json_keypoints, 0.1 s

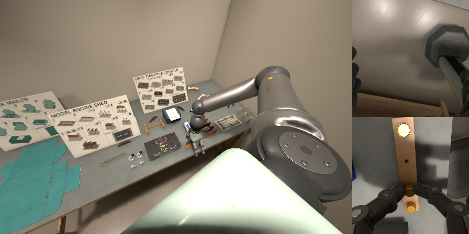R 369 -357 36, 0 -2 -100, -99 17 0, 9, tips 0 -15 145, 23 88 140, 0 11 146, -23 82 143. L 317 483 384, 0 0 -100, 0 -100 0, 126, tips 0 76 145, 23 -74 147, 0 -74 147, -23 -74 147. Base. Head -34 49. Camera 117 -44 737, 54 -37 -75, -57 -82 0
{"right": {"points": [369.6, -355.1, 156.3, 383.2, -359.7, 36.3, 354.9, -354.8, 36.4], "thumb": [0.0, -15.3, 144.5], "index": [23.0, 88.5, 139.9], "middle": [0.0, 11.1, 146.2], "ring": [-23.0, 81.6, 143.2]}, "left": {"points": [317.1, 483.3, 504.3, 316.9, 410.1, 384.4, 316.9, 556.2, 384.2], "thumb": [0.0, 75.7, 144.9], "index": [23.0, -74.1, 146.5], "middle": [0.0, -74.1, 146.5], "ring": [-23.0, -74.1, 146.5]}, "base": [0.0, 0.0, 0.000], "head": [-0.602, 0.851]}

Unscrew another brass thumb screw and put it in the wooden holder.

{"right": {"points": [369.5, -355.0, 154.6, 378.8, -359.0, 34.6, 359.1, -355.5, 34.6], "thumb": [0.0, -9.3, 141.5], "index": [23.0, 84.5, 141.9], "middle": [0.0, 2.1, 142.2], "ring": [-23.0, 80.6, 144.3]}, "left": {"points": [317.2, 483.2, 504.1, 317.1, 410.0, 384.2, 317.1, 556.1, 384.0]}, "base": [0.1, -0.1, 0.000]}
